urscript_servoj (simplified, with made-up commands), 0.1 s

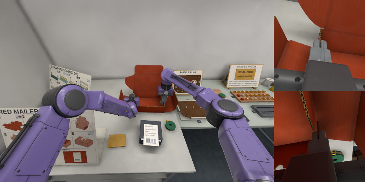R joints 88 22 82 47 -43 -112 66, 624 -208 58, -18 2 -98, -9 -100 0, 3. L joints 112 -8 30 83 -136 -58 156, 685 9 74, 93 -7 -35, -7 -100 -1, 2. Torso joints 718. Base. Head -2 42. Camera 131 -2 620, 74 -3 -67, -4 -100 0
right: servoj([1.5439, 0.3770, 1.4277, 0.8160, -0.7555, -1.9526, 1.1573])
right: rq_move(248)
left: servoj([1.9495, -0.1347, 0.5185, 1.4526, -2.3743, -1.0045, 2.7210])
left: rq_move(250)
set_torso([0.718])
set_base([0.000, 0.000, 0.0000])
set_head([-0.0350, 0.7381])

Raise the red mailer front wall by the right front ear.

right: servoj([1.5275, 0.3808, 1.4459, 0.8210, -0.7957, -1.9264, 1.1455])
right: rq_move(207)
left: servoj([1.9030, -0.1212, 0.5361, 1.4334, -2.4128, -1.0491, 2.7243])
left: rq_move(255)
set_torso([0.719])
set_base([0.000, 0.000, -0.0004])
